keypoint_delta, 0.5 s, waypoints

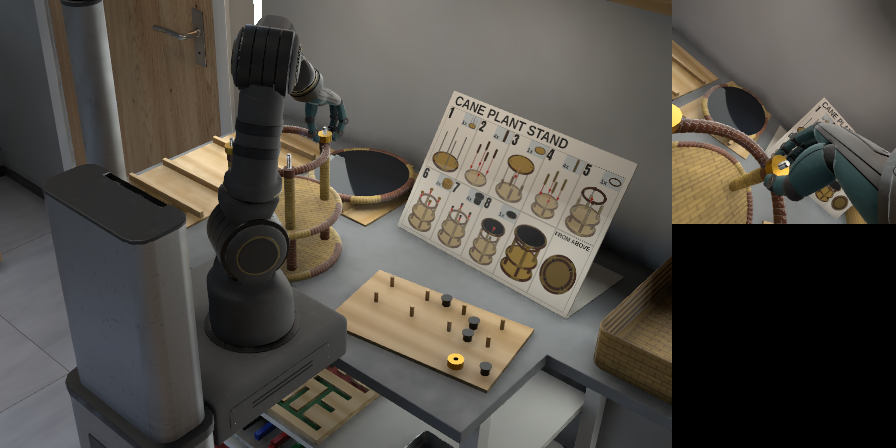R -16 759 1513, -2 100 -1, 79 2 61, 21, tips 14 23 104, 18 57 106, 2 55 106. Base. Camera 1005, 0 53 84, 100 -1 0

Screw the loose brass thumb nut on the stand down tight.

R499501498514501543491499462t500505499i499489497m501492498 B500500500
